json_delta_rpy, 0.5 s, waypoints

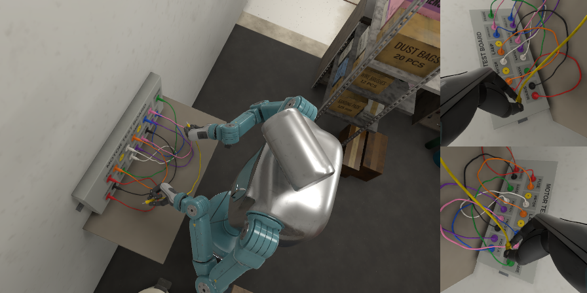R 423 -136 203, 59 -53 -61, 67 74 0, 0, tips 15 36 124, 16 58 126, 6 44 66. L 425 221 208, 59 53 -61, -67 74 -1, 0, tips 15 -36 125, 16 -59 126, 7 -45 65. Base. Camera 224 421 1346, 3 -42 -91, -92 -37 14

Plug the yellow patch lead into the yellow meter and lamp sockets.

{"right": {"position": {"x": 65.8, "y": 55.0, "z": 1.4}, "rotation": {"roll": 0.3, "pitch": 0.4, "yaw": 20.9}, "thumb": {"thumb_x": 1.6, "thumb_y": 10.0, "thumb_z": -3.0}, "index": {"index_x": 1.4, "index_y": -9.7, "index_z": -2.9}, "middle": {"middle_x": 0.0, "middle_y": 0.7, "middle_z": -1.1}}, "left": {"position": {"x": 64.4, "y": -70.9, "z": 0.5}, "rotation": {"roll": 0.3, "pitch": 0.1, "yaw": -21.5}, "thumb": {"thumb_x": 1.0, "thumb_y": -12.3, "thumb_z": -4.1}, "index": {"index_x": 1.6, "index_y": 13.1, "index_z": -4.1}, "middle": {"middle_x": 0.0, "middle_y": -0.1, "middle_z": -2.2}}}
